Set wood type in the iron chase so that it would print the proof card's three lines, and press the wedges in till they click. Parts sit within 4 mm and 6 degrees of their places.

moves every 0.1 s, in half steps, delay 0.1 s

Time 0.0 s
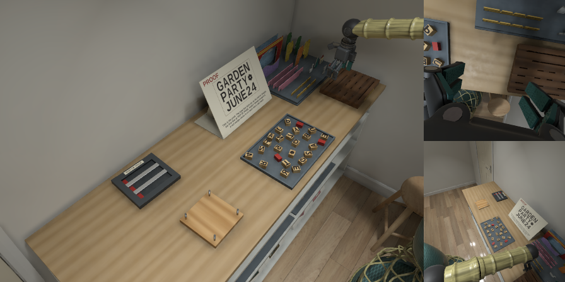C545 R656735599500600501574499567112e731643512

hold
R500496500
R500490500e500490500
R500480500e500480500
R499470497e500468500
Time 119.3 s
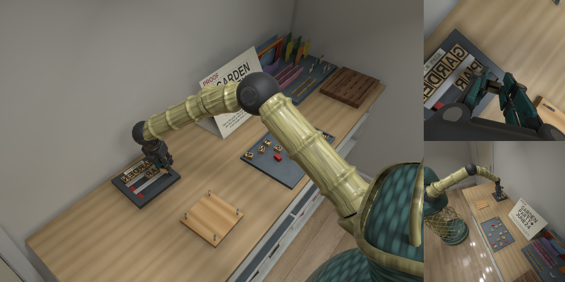C545 R453764478520595522594488469031e529640428

R432510481518538503500
R448514485514528502500
R464512488510520502500
R477508493508512501500
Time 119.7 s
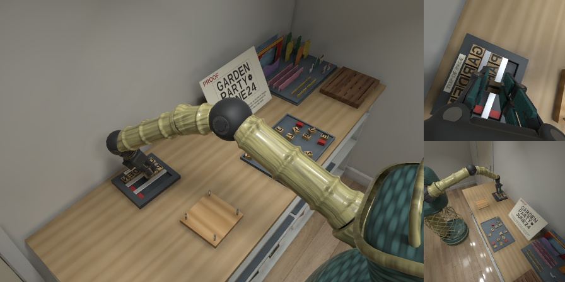C545 R435766473527592529579496438031e513652416

R486504497506506502500
hold
hold
hold
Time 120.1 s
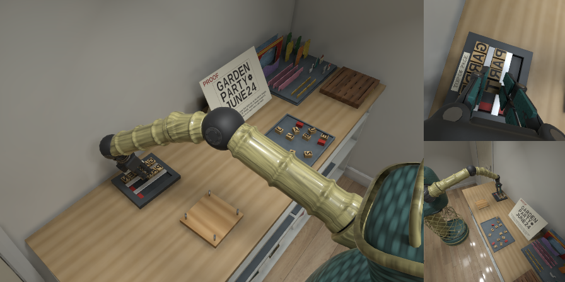C545 R430768472529591531573500432031e509655413

hold
hold
hold
R500500500500502500500
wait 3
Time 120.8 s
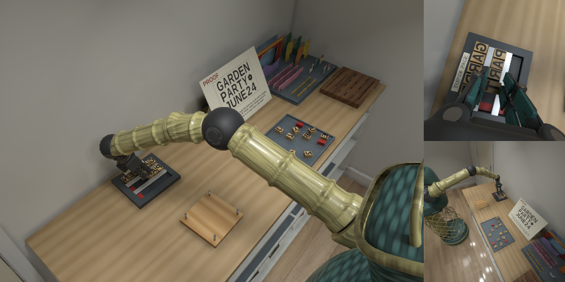C545 R430768472529591531573500431031e509655414

R504506500501500498500
R506514502
R504522501
R500524500
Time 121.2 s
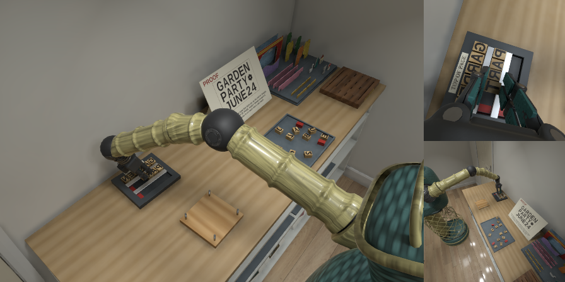C545 R431770473530590531573500431031e509656414

R501522498
R500518500
R500514500
R501512498500500500510
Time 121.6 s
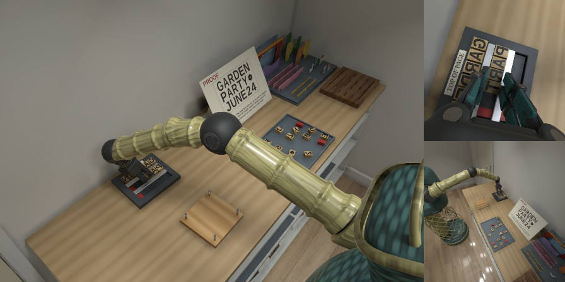C545 R431774473530590531573500431031e508660414

R501504498500500500507
hold
R500502500
hold
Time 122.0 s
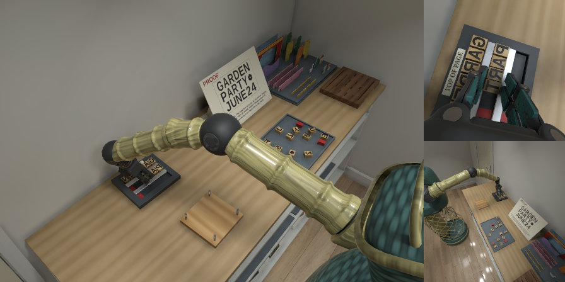C545 R431775472530590531573500431038e508661414

hold
R500494500
R502484501e505490504
R511468504500502500500e515474510
R528460511
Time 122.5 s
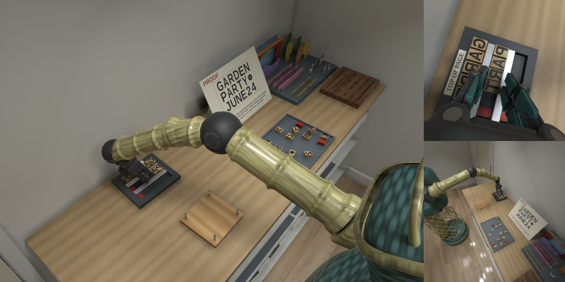C545 R431773473530590531573500431038e508659414

R556460527500504500500
R584470538500508500500
R605482549499510502500e560440544
R616492553497512501500e569446547
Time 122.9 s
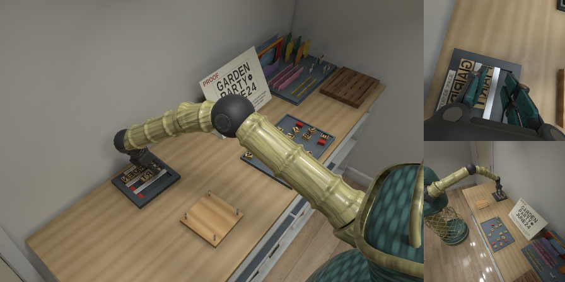C545 R446766479531590530570500428038e515648418

R622498556498512499500e566454544
R623500554498512499500e565460541
R621500553498512499500e566466540
R622498556500512500500e569468538
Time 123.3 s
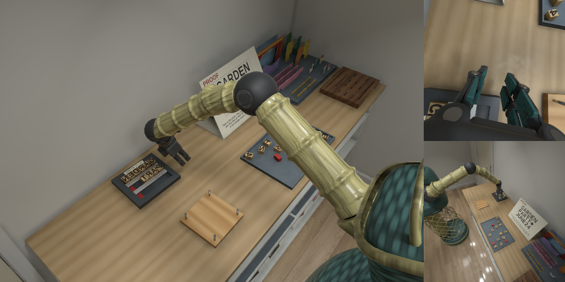C545 R472766491532591526563500422038e530637427

R622498556500512500500e569472538
R623498554500512500500e569476537
R623500554500512500500e568480534
R620498555500512500500e568484534
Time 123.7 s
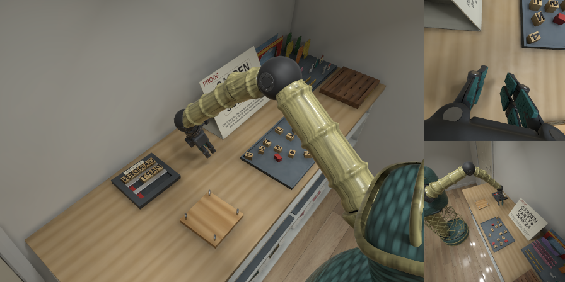C545 R499766502534591523556500417038e545631435

R621498553499512497500e569488532
R623500554499512497500e570492530
R623500554500512500500e572494531
R622498556500512500500e572496529
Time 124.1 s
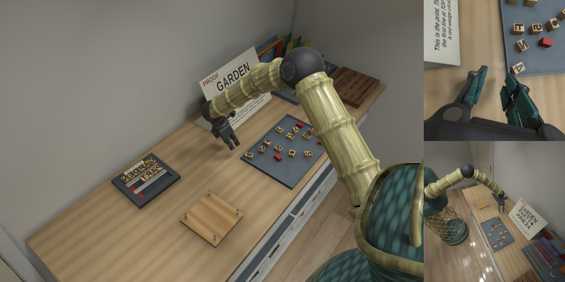C545 R523766513536591520549499413038e561628442

R623498554501512498500e571498527
R621500553501512498500e569504526
R620500555501512498500e570504524
R621498553501512498500e570508524
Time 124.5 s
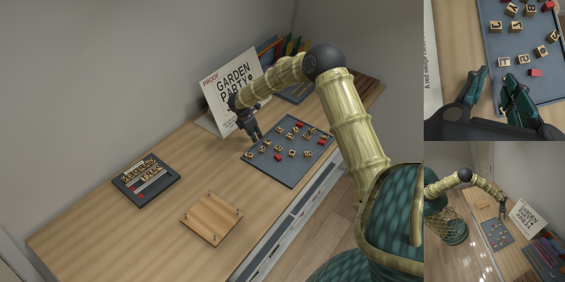C545 R552766526538591516540499408038e577627448

R621498553501512498500e571510522
R619498552501510498500e568514519
R612500549501510498500e562516517
R604502546501510498500e559518515
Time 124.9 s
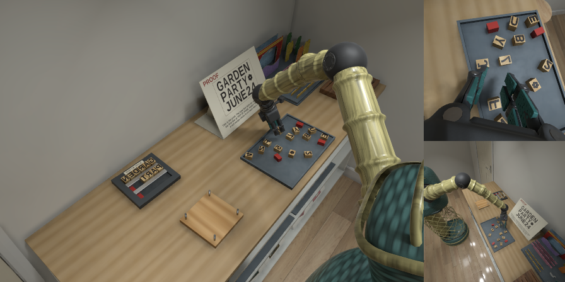C545 R576766536539591513533499406038e593630453

R592506539503510499500e548520515
R580510532503508499500e540522514
R562510527501506498500e530522512
R548510519501504498500e522520511
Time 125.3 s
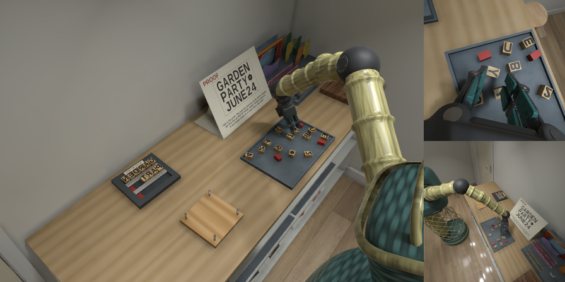C545 R598768546540591511526500403038e605634456

R533510513
R522508509501502498500
R511502504
hold
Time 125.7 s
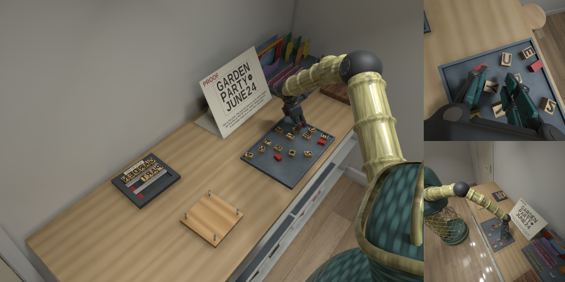C545 R605770549542590510524499403038e608638458

hold
R499498497
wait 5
R499496497
hold
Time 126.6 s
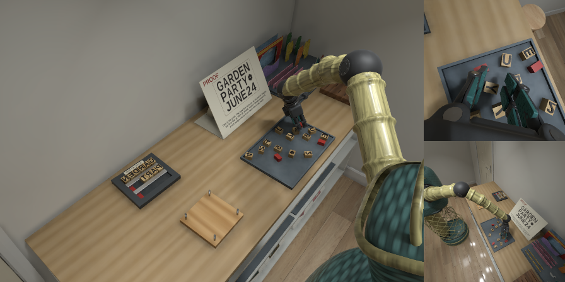C545 R605770549542590510524499403038e608638458

hold
hold
R497508497502500501500
R498518495501498503500
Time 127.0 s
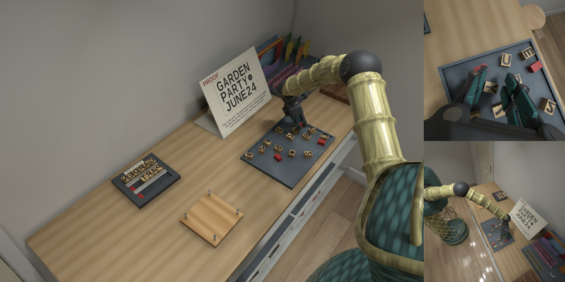C545 R605770549542590510524499403038e608638458

R497522497
R498522499
R498514499
R501506498500500500485
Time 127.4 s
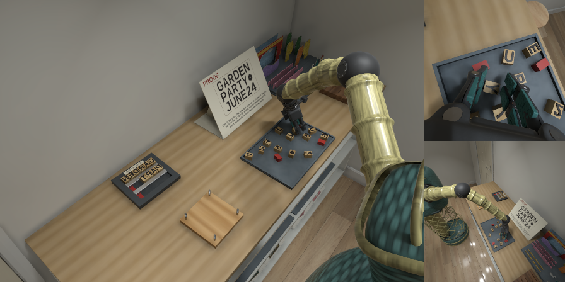C545 R604775549541591510525500403038e607640459

hold
R501500498
R499500497
hold
hold
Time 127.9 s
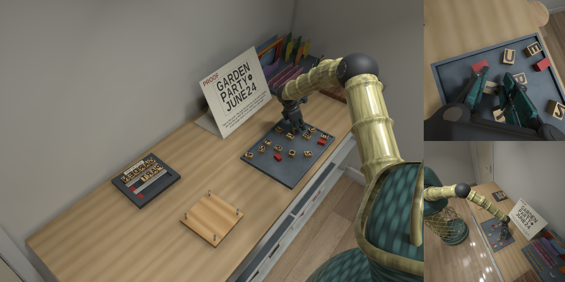C545 R604776548541591510525500403031e607641459

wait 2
R498490499500500500500
R498476499
R498458499e513476490
R495446496500498500500e516468487
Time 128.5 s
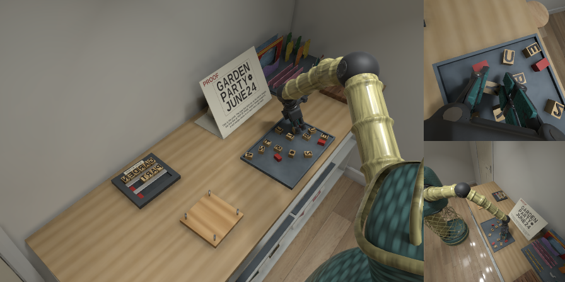C545 R604774549541591511525500403031e607640459

R480450492494490500500e513472488
R458460485487478501500
R427480477479462504500
R401494467472448506500e502504501
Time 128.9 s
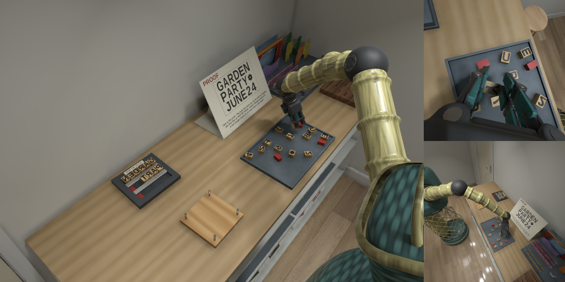C545 R601765547540591510530497405031e610634456

R384502462469438507500e498514506
R375504458468434511500e497518507
R370504454469432513500e492520510
R369504451471430514500e487524510
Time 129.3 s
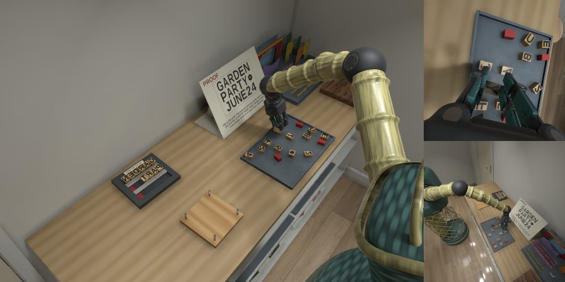C545 R576764539531595505570480432031e609635457

R368504449472430515500e481526510
R366504448474430517500e478530511
R365504445477428519500e474530511
R365504445479428520500e470532510
